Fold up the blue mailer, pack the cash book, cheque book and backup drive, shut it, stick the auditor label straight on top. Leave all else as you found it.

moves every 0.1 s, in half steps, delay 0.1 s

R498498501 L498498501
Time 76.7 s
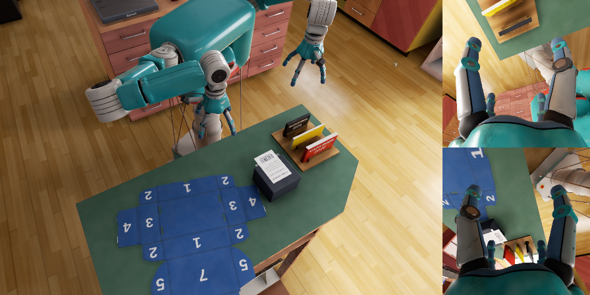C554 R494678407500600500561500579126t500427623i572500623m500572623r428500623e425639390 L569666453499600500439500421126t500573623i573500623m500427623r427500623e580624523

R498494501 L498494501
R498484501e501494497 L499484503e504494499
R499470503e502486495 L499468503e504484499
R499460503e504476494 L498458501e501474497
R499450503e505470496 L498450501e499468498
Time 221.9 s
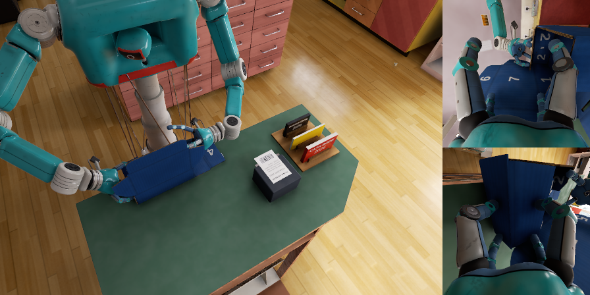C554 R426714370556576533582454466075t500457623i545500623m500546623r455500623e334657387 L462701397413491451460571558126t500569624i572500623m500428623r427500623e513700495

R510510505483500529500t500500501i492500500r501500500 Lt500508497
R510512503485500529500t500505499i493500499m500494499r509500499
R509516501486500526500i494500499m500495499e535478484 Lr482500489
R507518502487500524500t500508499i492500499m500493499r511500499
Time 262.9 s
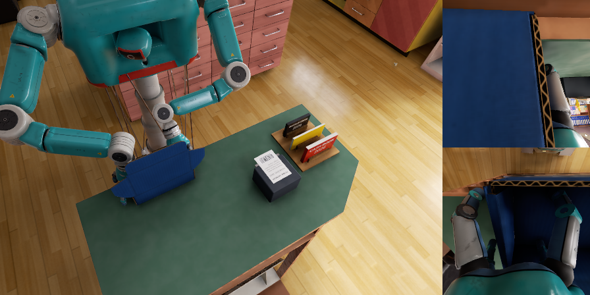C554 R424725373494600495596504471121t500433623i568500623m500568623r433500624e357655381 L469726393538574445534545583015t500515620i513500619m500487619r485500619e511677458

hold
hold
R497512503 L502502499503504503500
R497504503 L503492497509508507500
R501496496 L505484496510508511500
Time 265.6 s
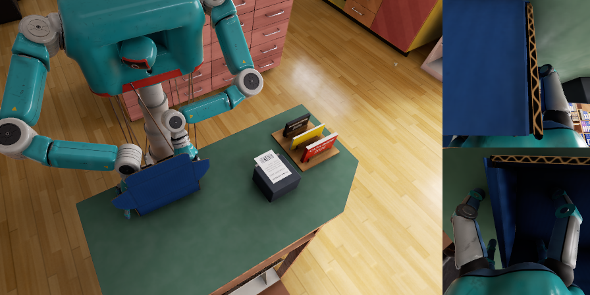C554 R430724361491599492595506471121t500433623i568500623m500567623r433500624e364654370 L474723383528582450535540585016t500515620i513500619m500486620r486500619e521675448

Ri499500500m500501500 Li499499499r502499499
Ri499500500 Li498499499r502499499
Li499499500r503499499
Li499499500r503499499
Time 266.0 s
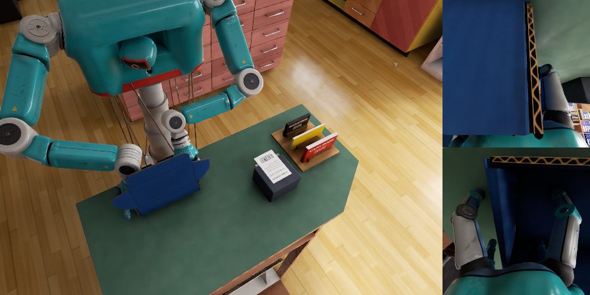C554 R430724361491599492595506471121t500433623i568500623m500568623r433500624e364654370 L475723382528582450535540585016t500515620i513500619m500486620r486500619e521675448

Li499499500r503499499
Lt500497498i498499499r503499498
R497496503t500506500i494500500m500495500r505500500 L499498503t500498499i499499499m500501499r502499499
R493494505t500512500i488500500m500489500r511500500 L497504503499498496500t500499500i500499500m500501500r501500500
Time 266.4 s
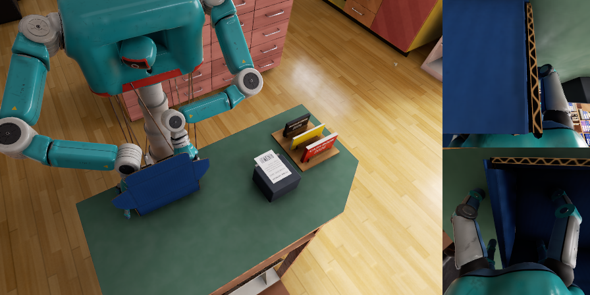C554 R430724361491599492595506471121t500433623i568500623m500568623r433500624e364654370 L475723382528582450535540585016t500515620i513500619m500486620r486500619e521675448

R489492506i488500500m500489500r511500500 L497510503498498494500t500501500i501500500m500499500r499500500
R489488506t500507500i488500500m500489500r510500500 L499508503496498495500t500503500i503500500m500497500r497500500
R491482505t500505500i488500500m500489500r511500500 L499498504497500499500t500504500i504500500m500496500r496500500
R494470502t500504500i488500500m500489500r511500500 L500480506505502507500t500506501i507500501m500493501r494500501
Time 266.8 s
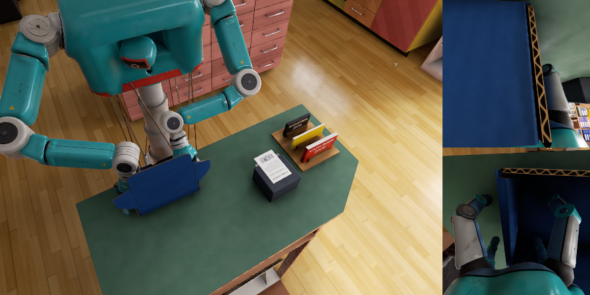C554 R428723362491599492595506471098t500444623i555500623m500556623r444500624e362653370 L474725382531580449535540585019t500517621i514500619m500485620r484500620e519676448

R494458500t500505500i488500500m500489500r511500500 L499464509512504515500t500515502i517500503m500484503r484500503
R496446499t500507500i489500500m500489500r511500500 L496454514519504519500t500516502i517500503m500483503r484500503
R496438501t500508500i495500500m500495500r505500500 L492442520526504521500i514500502m500486502r487500502
R494434502t500509500i496500500m500495500r505500500 L488420525536500519500t500506501i508500501r492500501
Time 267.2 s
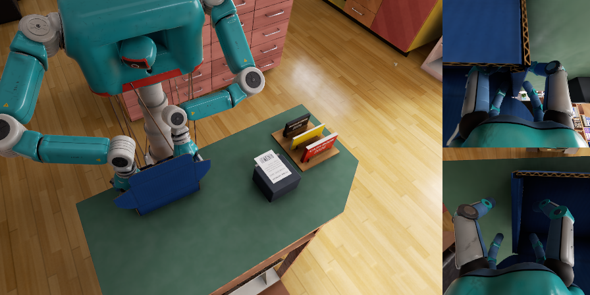C554 R427715362491599492595506471078t500451623i541500623m500543623r457500624e360649368 L474719384523586455533536587045t500530622i528500622m500472622r472500622e522674448

R489438506503502497500t500509500m500496500r504500500 L501410534542498517500e516442467
R482446504514512485500t500504499i490500498m500490498r510500498 L544428546537498515500m500498500e562426489
R479454505524520473500t500501500i499500500m500499500r502500500 L587450557528498514500t500501500e601426524
R479458505529522467500t500502500m500501500 L606462563526498514500r499500500e604444549
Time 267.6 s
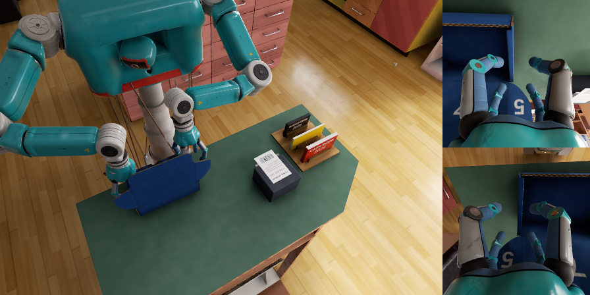C554 R425702362496600497595502467062t500461623i536500623m500536623r464500623e354643368 L476703392510597480530516594059t500536623i536500623m500464623r464500623e529663444

R479460505529524467500t500503500 L608464560524498513500i501500500e597444560
R476460504529524469500m500501500r499500500 L608472554518498511500e587450569
R476460504531524466500 L615480545513500506500
R479460505531522466500 L621490538508500504500
